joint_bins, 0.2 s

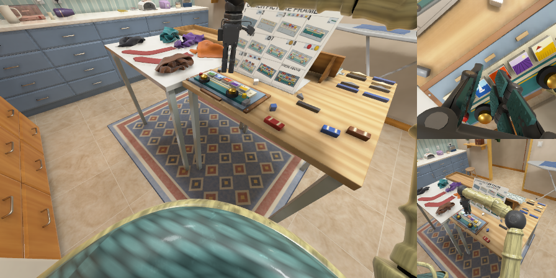R joints 123 5 76 75 -55 -89 -39, 726 194 899, -1 0 -100, -97 -24 1, 24. Torso joints 286. Base. Camera 110 30 1135, 62 25 -74, 38 -92 0

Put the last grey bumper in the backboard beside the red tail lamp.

119 119 136 108 119 119 60 55 128 128 128 128
